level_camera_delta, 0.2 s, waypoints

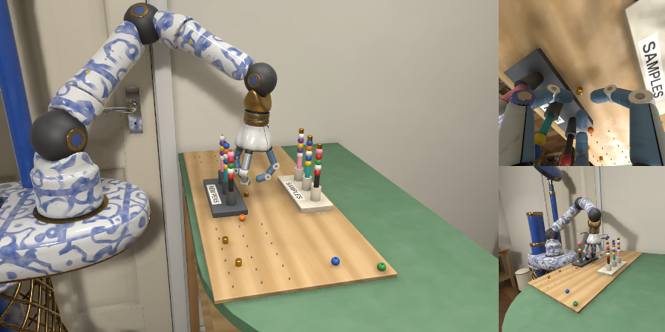R 4 398 890, -9 100 -3, 69 4 -73, 29, tips 0 -22 132, 20 11 132, -20 11 133. Base. Camera 446, 0 37 93, 100 -1 0

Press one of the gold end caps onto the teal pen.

R500512499500500499500t500500500i500500500m500500500 B500500500
